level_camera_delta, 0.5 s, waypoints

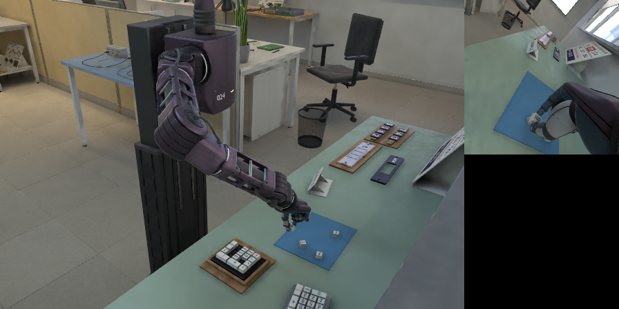R 166 659 838, 3 100 2, 72 -3 69, 5, tips 13 27 105, 13 53 105, 5 37 60, -8 34 53, -18 34 48. Base. Camera 1502, 0 47 88, 100 -1 0

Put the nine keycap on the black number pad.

R390500435500489501495t500503500i500498500m500500500r500500500l500500500 B500500500
